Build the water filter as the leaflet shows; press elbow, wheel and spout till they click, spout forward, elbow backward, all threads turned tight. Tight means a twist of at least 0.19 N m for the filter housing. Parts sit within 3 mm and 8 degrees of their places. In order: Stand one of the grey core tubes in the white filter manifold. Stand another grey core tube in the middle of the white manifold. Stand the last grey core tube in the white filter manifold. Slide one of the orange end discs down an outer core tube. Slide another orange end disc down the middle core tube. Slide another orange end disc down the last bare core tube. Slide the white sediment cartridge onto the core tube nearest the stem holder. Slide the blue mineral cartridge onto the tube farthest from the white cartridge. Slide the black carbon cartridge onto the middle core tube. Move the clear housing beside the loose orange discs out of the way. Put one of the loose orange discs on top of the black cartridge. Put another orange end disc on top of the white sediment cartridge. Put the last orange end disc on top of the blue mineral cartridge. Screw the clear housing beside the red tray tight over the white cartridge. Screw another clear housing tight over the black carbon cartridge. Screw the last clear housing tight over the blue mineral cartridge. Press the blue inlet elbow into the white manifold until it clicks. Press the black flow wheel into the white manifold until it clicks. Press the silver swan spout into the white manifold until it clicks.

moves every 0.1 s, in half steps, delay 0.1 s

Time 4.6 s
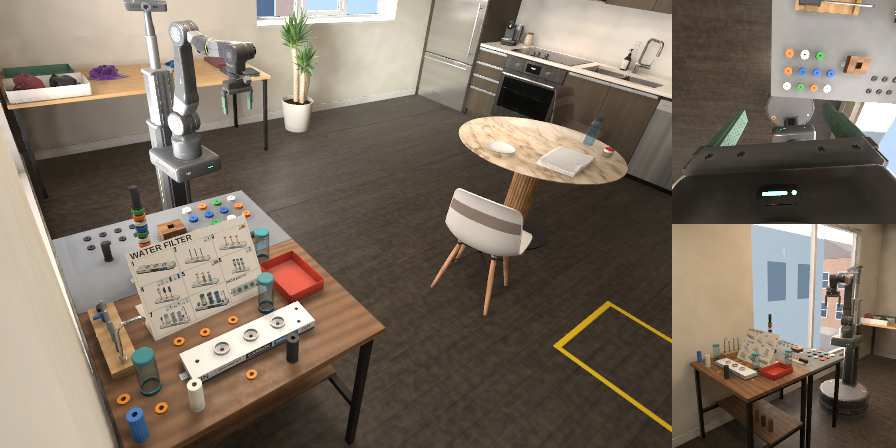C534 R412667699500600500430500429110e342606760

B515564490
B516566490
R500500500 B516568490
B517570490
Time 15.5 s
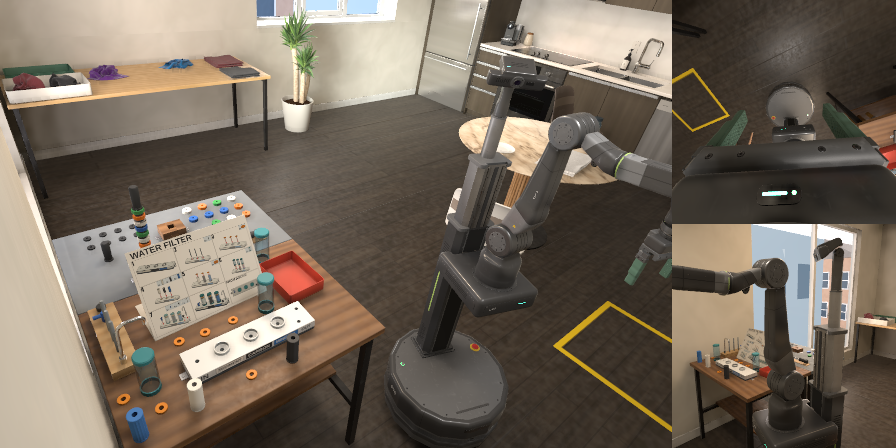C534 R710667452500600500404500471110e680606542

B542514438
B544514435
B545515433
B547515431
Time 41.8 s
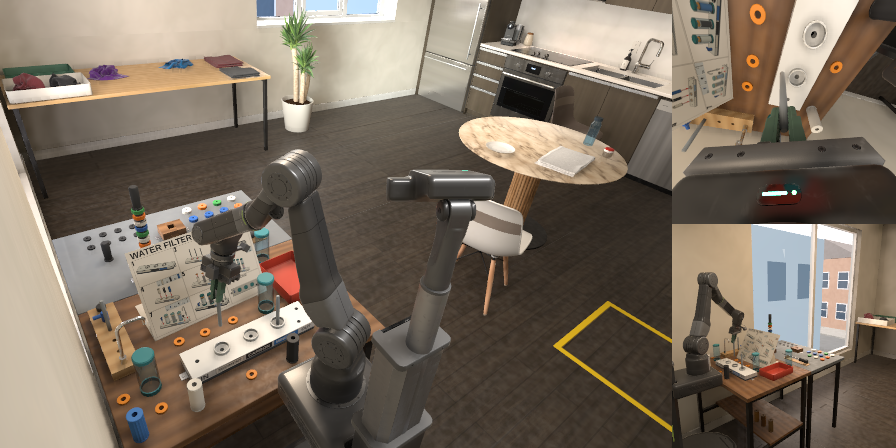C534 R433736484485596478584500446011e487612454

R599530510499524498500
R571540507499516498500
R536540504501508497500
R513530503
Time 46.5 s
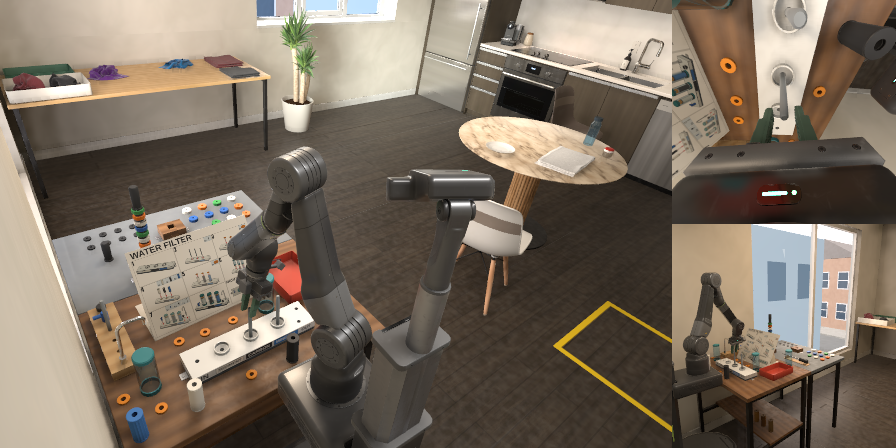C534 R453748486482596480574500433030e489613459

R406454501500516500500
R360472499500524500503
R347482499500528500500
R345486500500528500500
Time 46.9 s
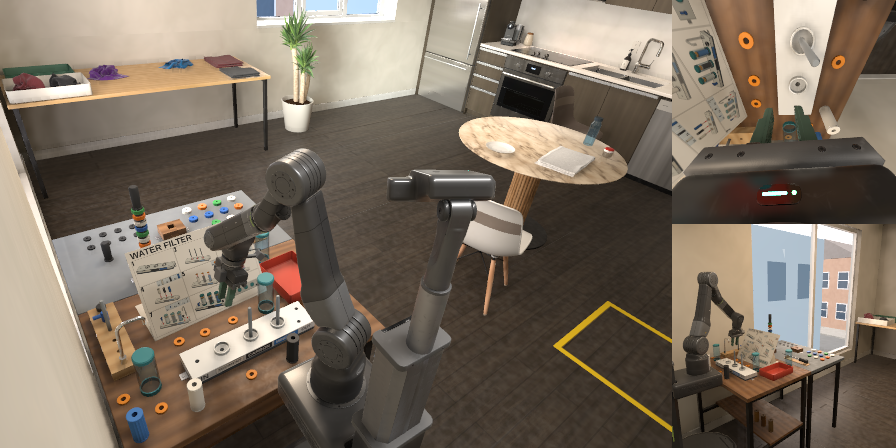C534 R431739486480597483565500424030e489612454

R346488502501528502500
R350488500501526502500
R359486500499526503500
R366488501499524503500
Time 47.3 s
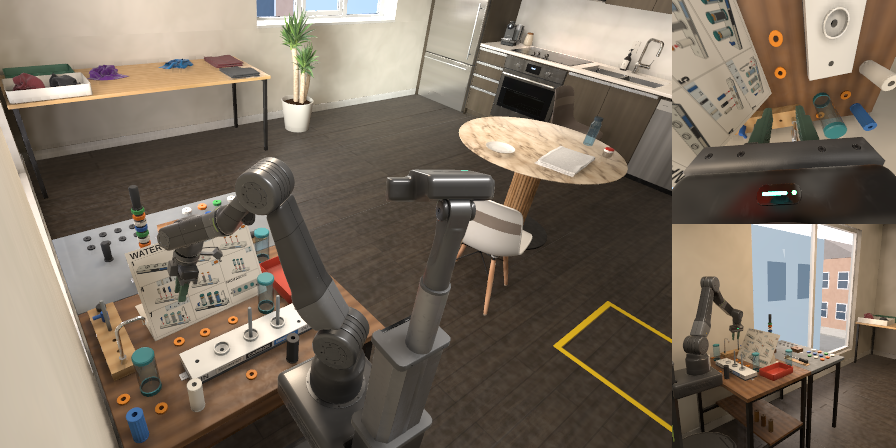C534 R398737486478597488548500412033e473619454

R369488502501524502500
R369488502501524502500
R369488502501524502503
R370492501501524502500
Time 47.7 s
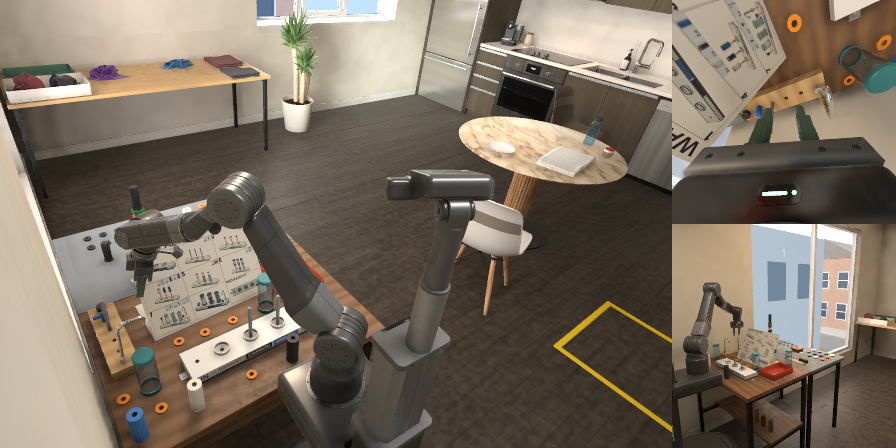C534 R369734487476597492532500405033e457629454

R373500502501524502500
R391516502499520503500
R420538502499514503500
R453544501501508502500
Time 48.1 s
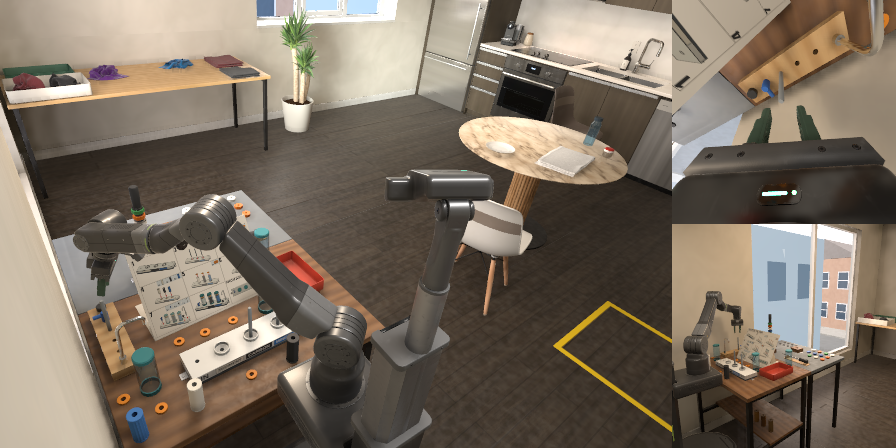C534 R344736487475597496516500401036e440645454

R482534500501504502500
R498520501
hold
R503504501
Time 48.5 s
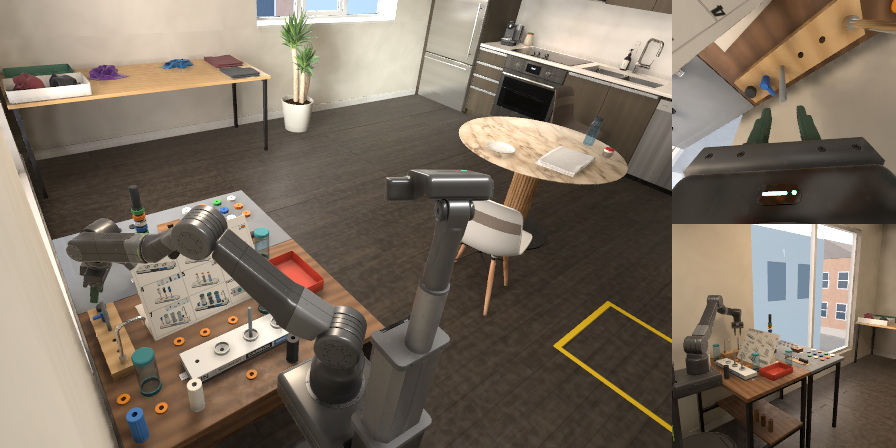C534 R340743487474597497513500401036e434652454

hold
hold
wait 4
R504496500
hold
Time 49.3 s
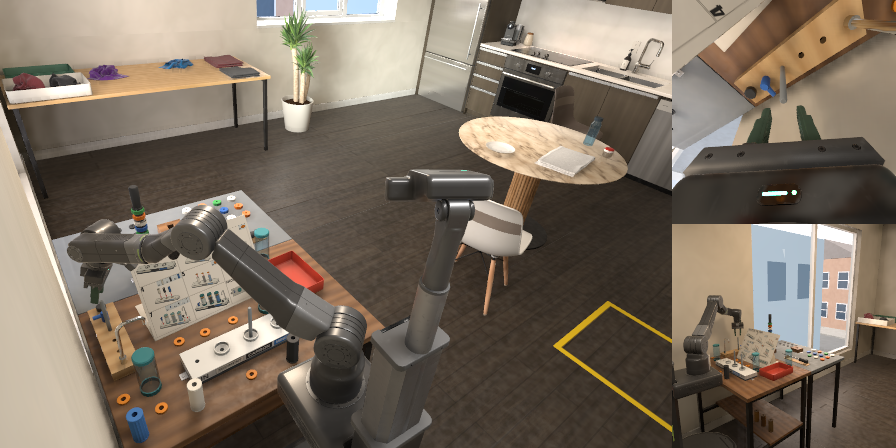C534 R340743487474597497514500401036e434652455

hold
hold
R502514499
R502530499500500500494
R504548498
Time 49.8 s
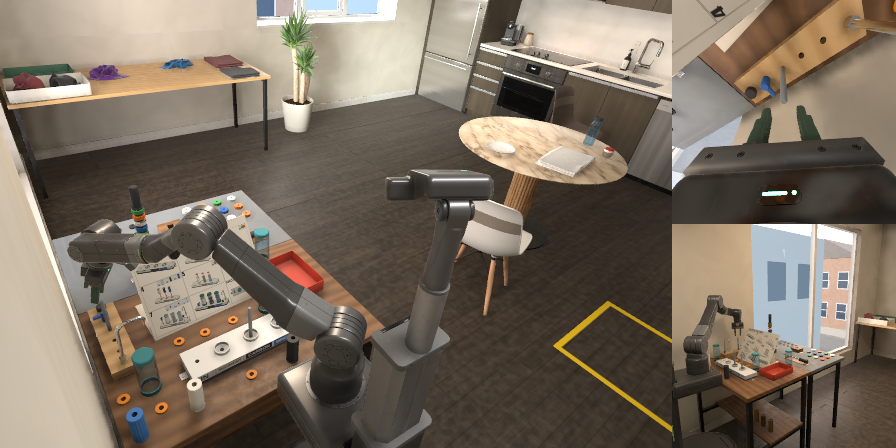C534 R340744487474597497513500401036e434653455

R502552499500500500491
R504546500
R503530501
R504514500
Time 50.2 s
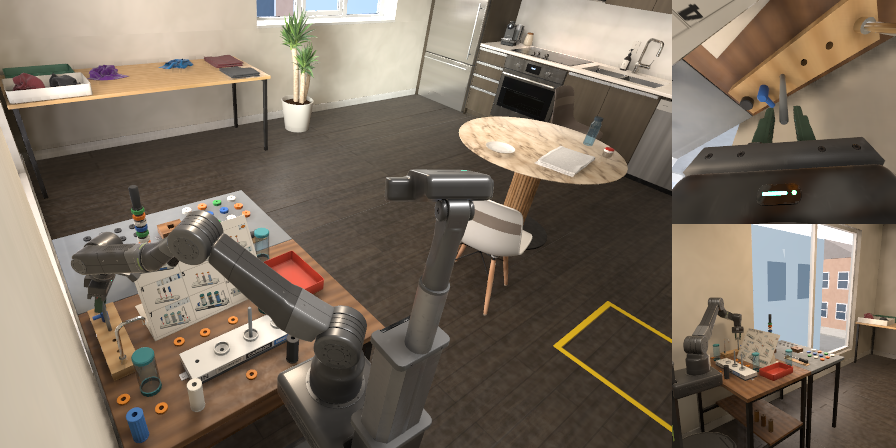C534 R340755487475597496513500401027e431657455

hold
hold
R502496499500500500473
hold
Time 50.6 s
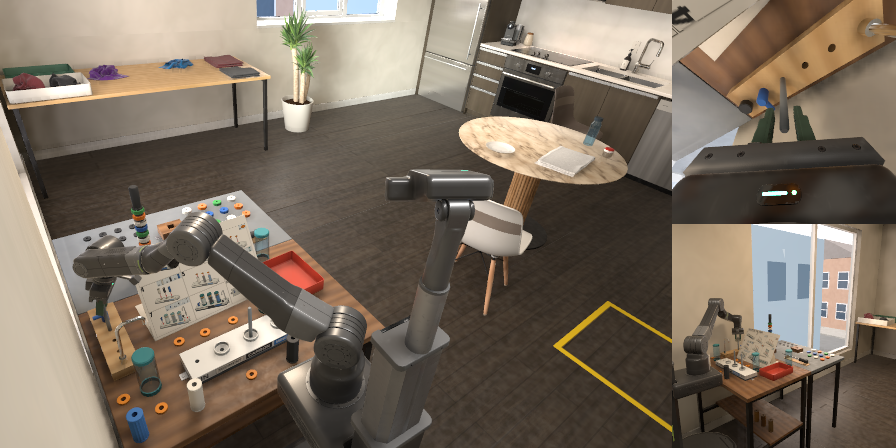C534 R340757487475597496513500401027e431658455

hold
hold
hold
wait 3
R502480499
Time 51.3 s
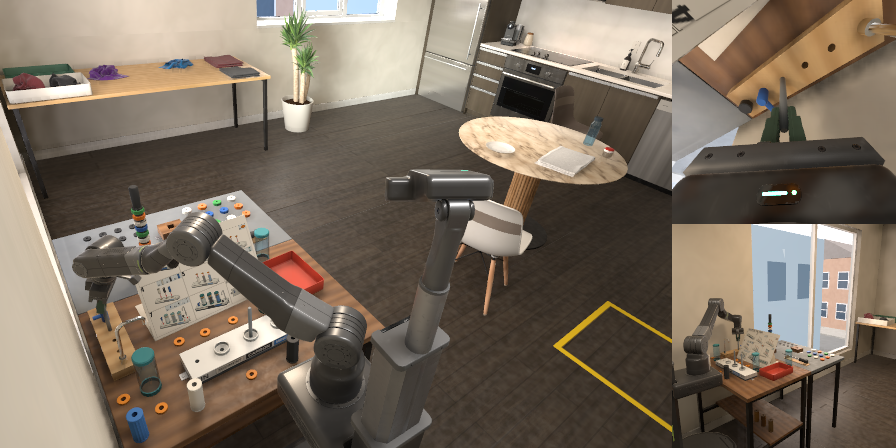C534 R340757487475597496513500401011e431658455

R502460499
R503438501
R513428498
R552432492500492500500
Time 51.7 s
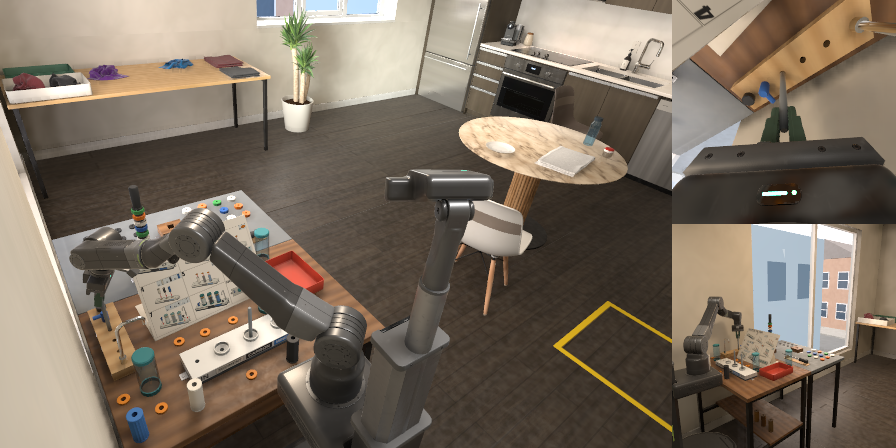C534 R340748487475597497513500401011e433655455

R596448482500484500500
R626464479500480500500
R638476475500478500500
R642486475499478498500
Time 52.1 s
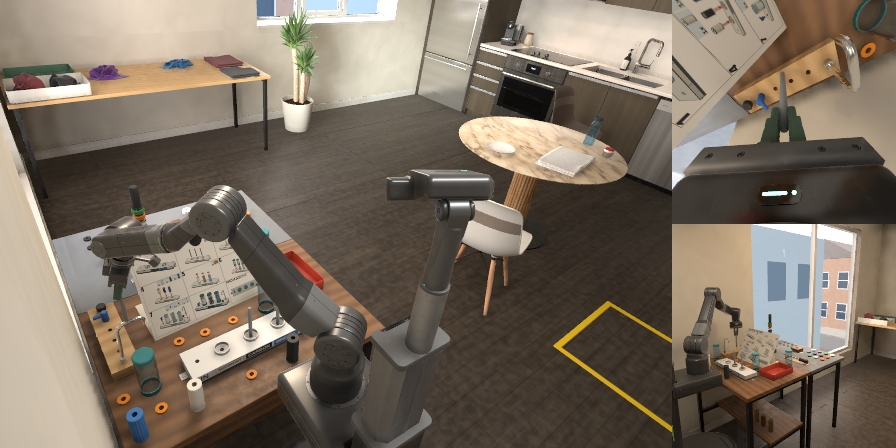C534 R361738484474596494525500403011e446637453

R643490477499478498500
R641492478499478498500
R638494475499478498500
R638496475501476497500
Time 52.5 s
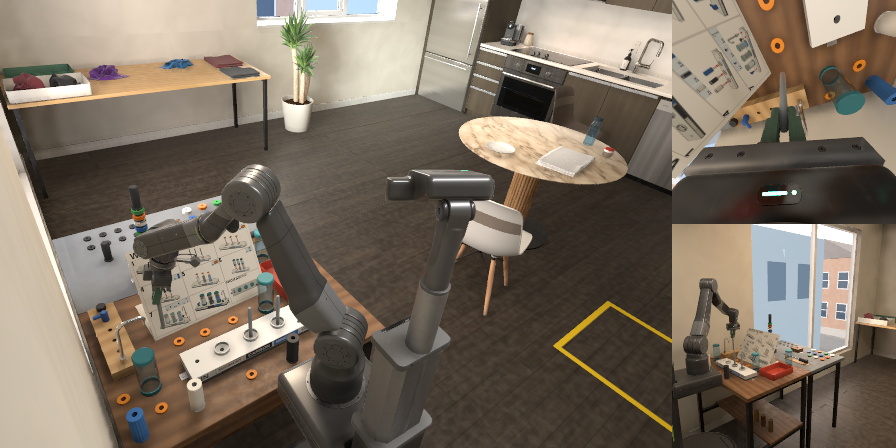C534 R391736478476596490540500409011e466622450

R638500477501476497500
R637506478499478498500
R629514480499480498500
R604530483500484500500
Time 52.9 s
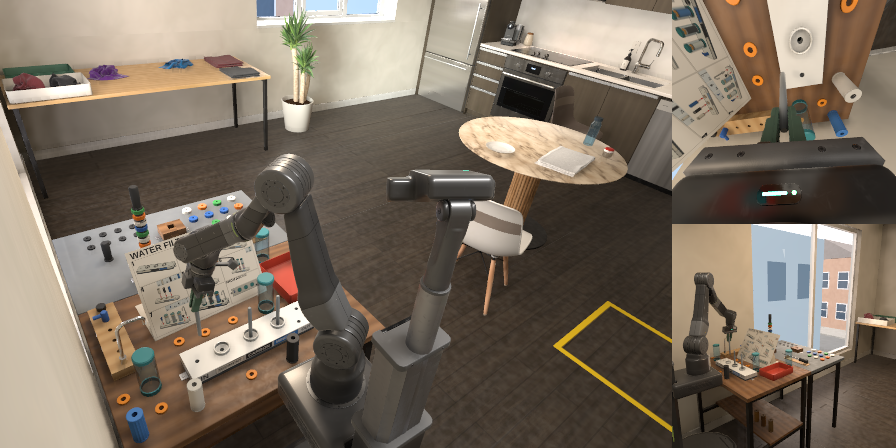C534 R419736474478597486555500417011e484612447

R574542487500488500500
R539540494499494498500
R514528497
R502516499
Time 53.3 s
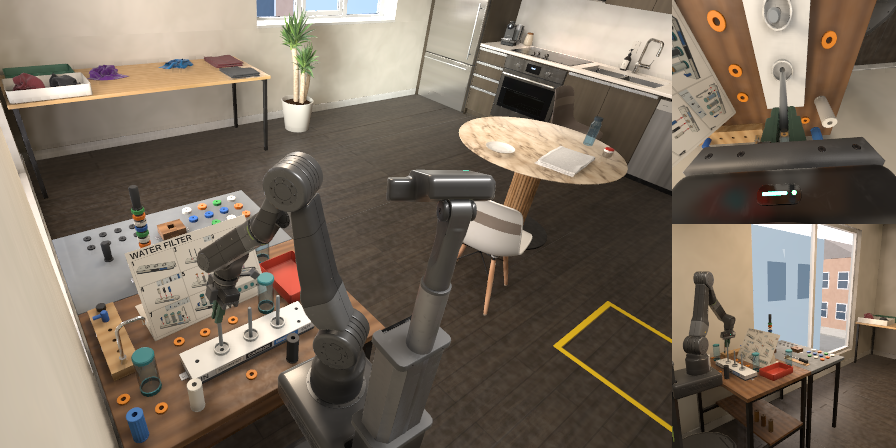C534 R433744471479597484561500421011e488611448

R502506499
hold
R503500501
hold
hold
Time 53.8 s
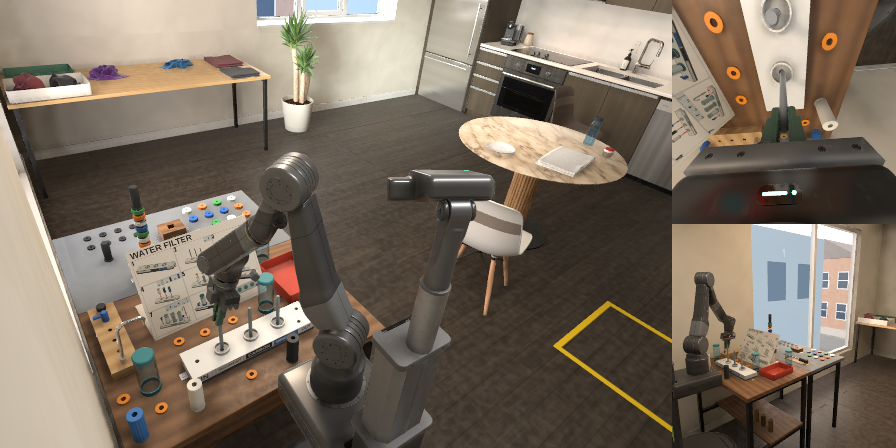C534 R433746471480597484561500421011e486612448

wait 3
R500500500
hold
hold
R502500499
hold
hold
R500504500
R500508500
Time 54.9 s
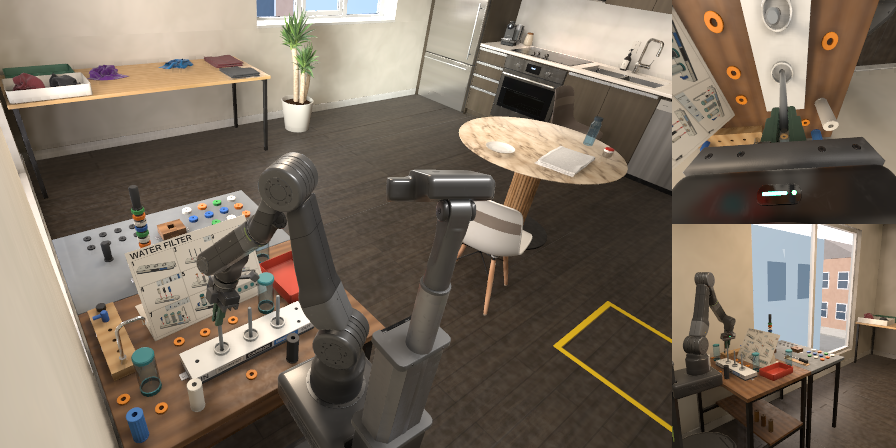C534 R433746471480597484561500421011e485612448

R500510500
R503510501
R503510501
R502508499
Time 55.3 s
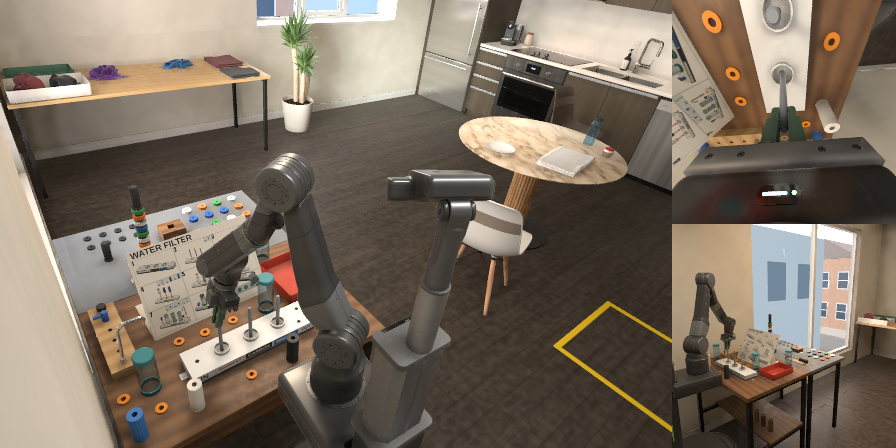C534 R432748471480597484561500421011e483613449

R500508500
R502510499
R502510499
R502510499
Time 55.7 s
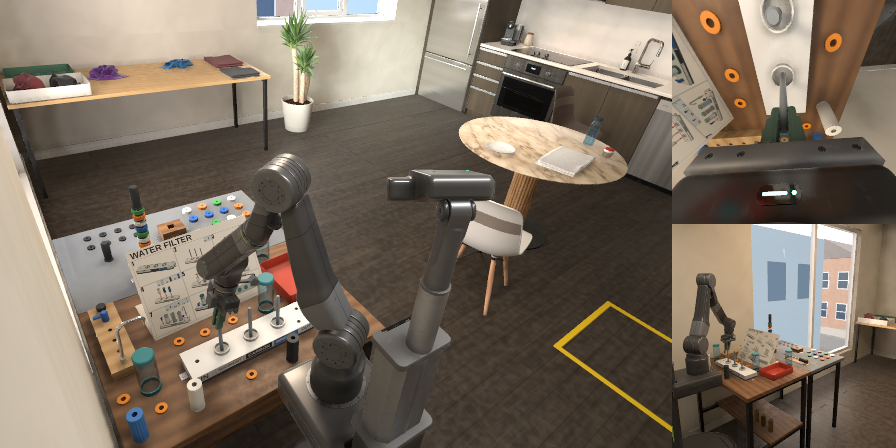C534 R432751471480597484561500421011e481614450

R500510500
R500510500
R502510499
R502510499
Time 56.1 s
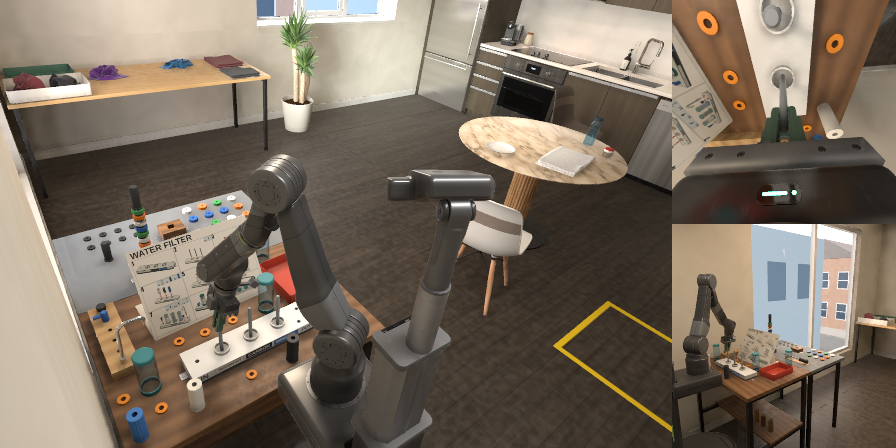C534 R432753471480597485561500421011e479615451

R502510499
R500508500
hold
hold
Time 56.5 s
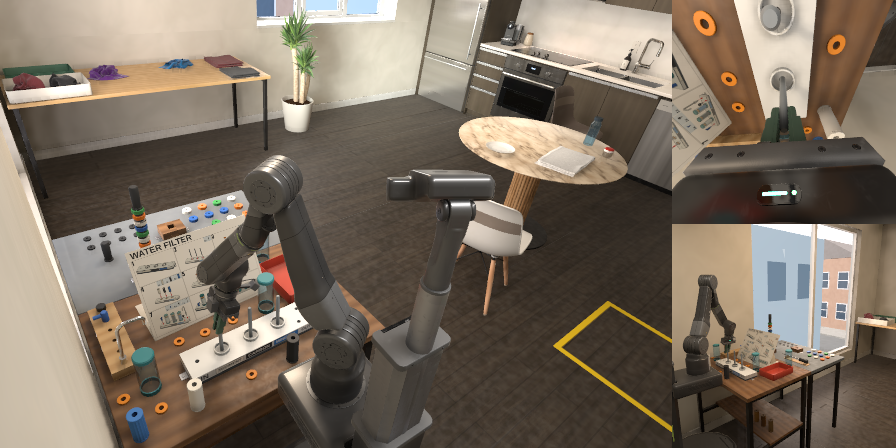C534 R432755471480597484561500421011e477616452

R502500499
hold
R502500499500500500519
hold
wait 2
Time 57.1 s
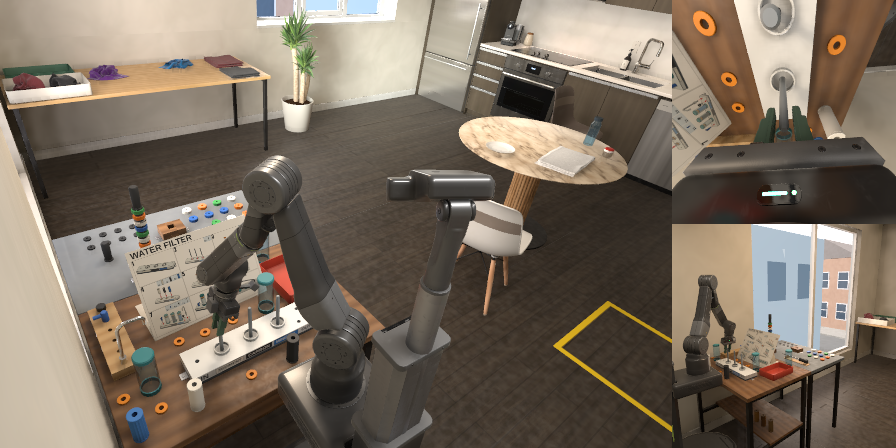C534 R432755471480597485561500421030e477616452

R503496501
R503480501
R502460499500500500503
R502434499
